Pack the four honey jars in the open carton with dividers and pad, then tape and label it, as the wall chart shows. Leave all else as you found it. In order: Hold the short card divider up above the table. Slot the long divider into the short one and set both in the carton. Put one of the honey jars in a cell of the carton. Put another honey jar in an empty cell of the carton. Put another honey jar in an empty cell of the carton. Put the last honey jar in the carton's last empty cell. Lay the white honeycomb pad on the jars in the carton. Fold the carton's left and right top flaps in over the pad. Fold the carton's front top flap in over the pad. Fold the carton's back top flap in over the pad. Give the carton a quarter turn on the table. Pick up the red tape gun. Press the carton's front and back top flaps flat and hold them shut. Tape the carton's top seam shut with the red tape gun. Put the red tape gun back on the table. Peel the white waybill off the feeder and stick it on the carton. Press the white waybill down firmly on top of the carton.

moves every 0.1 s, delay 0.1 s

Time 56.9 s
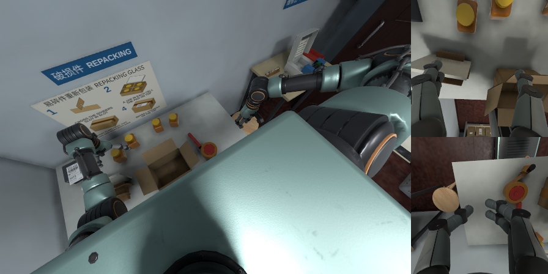C565 R554657341500600500417500445021t500480646i512518646m488518646e616557313 L386671296501600500581500558126t500573646i512428647m488428647e429621229

L484498452499475494500t500494500i500506500m500506500
L482499449499471493500t500491499i500510499m500510499
L483500453498471493500t500494497i500507498m500507498
L485501456497470493500t500494499i500509499m500509499
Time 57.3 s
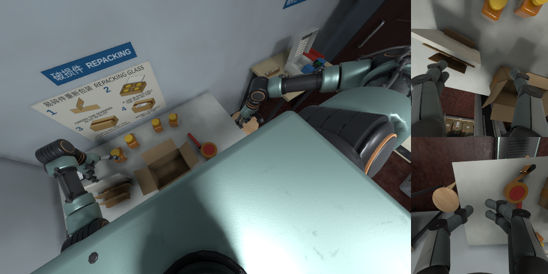C565 R553657341500600500417500445021t500480646i512518646m488518646e615557313 L381671280508600500560495580112t500565647i512436648m488436648e422623216

L487503459497470493500t500494499i500510499m500510499
L488508461496471494500t500493500i500511500m500511500
L488513462496471494500t500493500i500512500m500512500
L489522464496470494500t500493500i500512500m500512500
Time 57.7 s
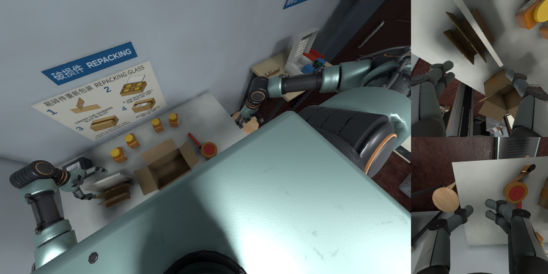C565 R554657342500600500417500445021t500480646i512518646m488518646e616558313 L376673263517599501520496598092t500557646i512447646m488447646e413620199

L490530469495470494500t500493500i500512500m500512500
L493538477495472495500t500492500i500512500m500512500
L495540485496475496500t500492500i500512500m500512500
L498534492497482498500t500491500i500512500m500512500
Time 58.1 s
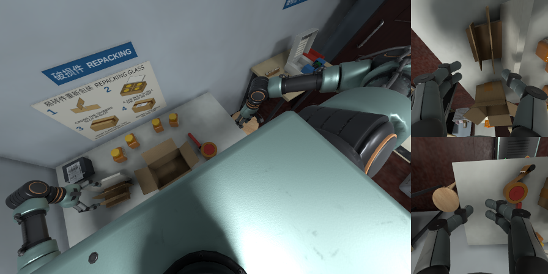C565 R554657342500600500417500445021t500480646i512518646m488518646e616558314 L372685251525597503478502597070t500549646i512461647m488461647e410618190

L500523497498489499500t500491500i500512500m500512500
L501511499499495500500t500489500i500512500m500512500
Lt500488500i500512500m500512500
L500499499t500488500i500507500m500507500
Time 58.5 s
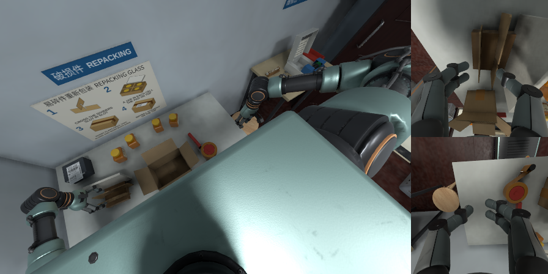C565 R554657342500600500417500445021t500480646i512518646m488518646e616558313 L371695249527596505460507591042t500536646i512477647m488477647e411619192

Lt500488500i500505500m500505500
Lt500487500i500504500m500504500
R501499499 Lt500496499i500504499m500504499
Lt500489496i500512497m500512497
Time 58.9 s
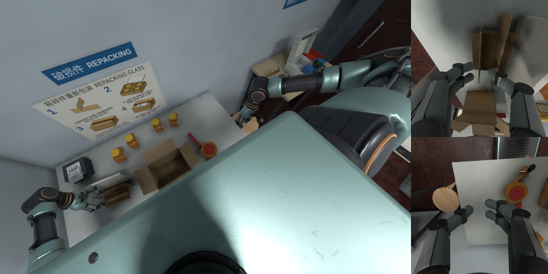C565 R554657342500600500417500445021t500480646i512518646m488518646e616558313 L371695249526596505460506591020t500521646i512484647m488484647e411619192

L500498499t500497500i500501500m500501500
Lt500491497i500505498m500505498
Lt500501502i500495502m500495502
Lt500500501i500496501m500496501
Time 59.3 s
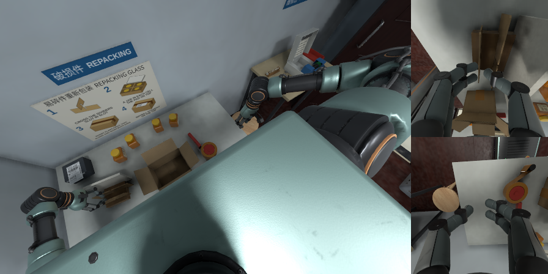C565 R554657342500600500417500445021t500480646i512518646m488518646e616558313 L371695249526596505460506591007t500514644i512489645m488489645e411619192

Lt500502502
L502504499
L504512500
L506519500
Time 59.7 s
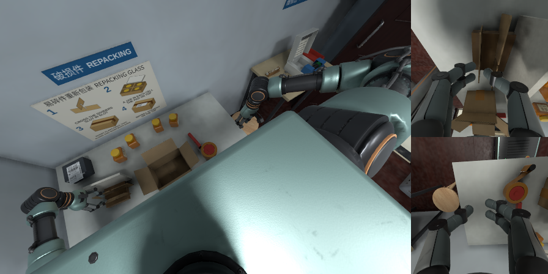C565 R554657342500600500417500445021t500480646i512518646m488518646e616558313 L371696249526596505460506591013t500516645i512485647m488485647e411619192

L507523500
L506523500
L506519500
L504513500
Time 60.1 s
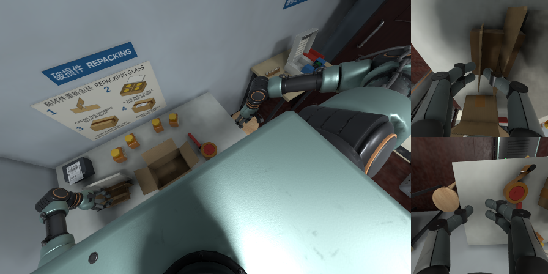C565 R554657342500600500417500445021t500480646i512518646m488518646e616558313 L374705249526596505460507591014t500516645i512485647m488485647e413620196

L503510499
L501505499
hold
hold
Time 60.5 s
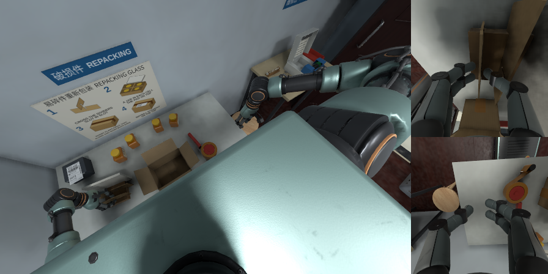C565 R554657342500600500417500445021t500480646i512518646m488518646e616557313 L375710249526596505460506591014t500516645i512485647m488485647e414621198

Lt500496500i500504500m500504500
Lt500495500i500505500m500505500
Lt500495500i500505500m500505500
Lt500495500i500505500m500505500
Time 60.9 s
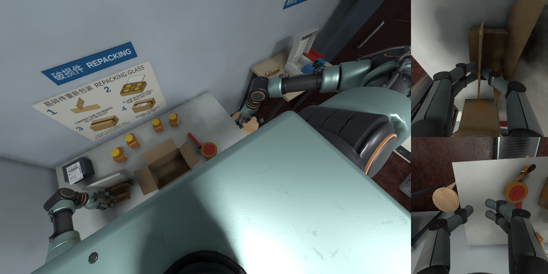C565 R554657342500600500417500445021t500480646i512518646m488518646e616557313 L375710249526596505460506591005t500511645i512489647m488489647e414621198

Lt500495500i500505500m500505500
Lt500495500i500505500m500505500
Lt500498499i500502499m500502499
Lt500493496i500505497m500505497
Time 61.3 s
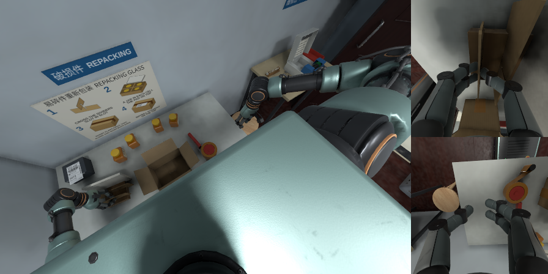C565 R554657342500600500417500445021t500480646i512518646m488518646e616557314 L375709249526596505460506591000t500509646i512492647m488492647e414621198

Lt500488493i500508495m500508495
Lt500487494i500509496m500509496
Li500509496m500509496
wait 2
L501496499
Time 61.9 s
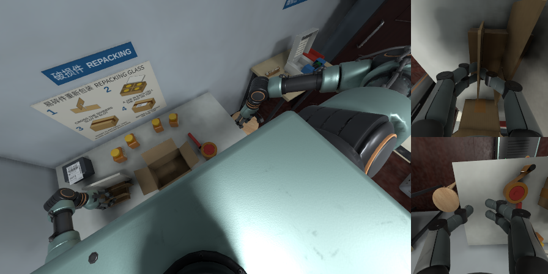C565 R554657342500600500417500445021t500480646i512518646m488518646e616557313 L375710249526596505460506591000t500507645i512492646m488492646e414621198

L500492499
L500485499
L500480499
L500479499
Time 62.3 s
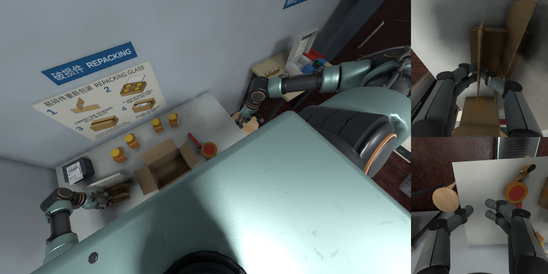C565 R554657342500600500417500445021t500480646i512518646m488518646e616557313 L375705249526596505460506591000t500507645i512492646m488492646e414621196

L500483499
L500489499
hold
hold
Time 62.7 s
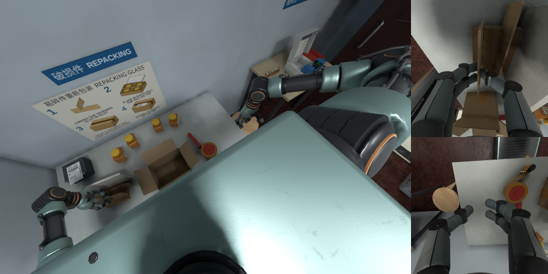C565 R554657342500600500417500445021t500480646i512518646m488518646e616557314 L375699249526596505460506591000t500507645i512492646m488492646e414620193

hold
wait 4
R498499499500502501500e505520488 L501488499500500499500
R492499499500504502500e508545475 L501475500
R482499498500509504500e502566466 L502462502501500498500
